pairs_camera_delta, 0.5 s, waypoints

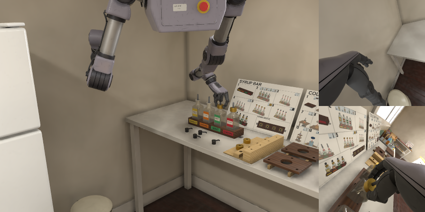R 361 -8 1845, 4 96 29, 73 17 -67, 33, tips 8 22 124, 22 68 125, 5 72 126, -12 43 56, -28 40 51. L -296 -172 1665, 3 96 29, 18 28 -94, 96, tips 15 12 123, 26 -105 124, 5 -106 125, -16 -106 122, -40 -102 103. Base. Camera 703, -4 -96 -29

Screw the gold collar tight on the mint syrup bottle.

R: position x=+0 y=-1 z=-1 rotation rx=-1.2 ry=-25.3 rz=-7.5 grip=+18 thumb thumb_x=+6 thumb_y=-9 thumb_z=+0 index index_x=+1 index_y=+11 index_z=+0 middle middle_x=+0 middle_y=+9 middle_z=+0 ring ring_x=+0 ring_y=-3 ring_z=+6 little little_x=+1 little_y=-2 little_z=+5 | L: position x=+0 y=+0 z=+0 thumb thumb_x=+0 thumb_y=+0 thumb_z=+0 | base forward=+0 left=+0 turn_left=+0.0
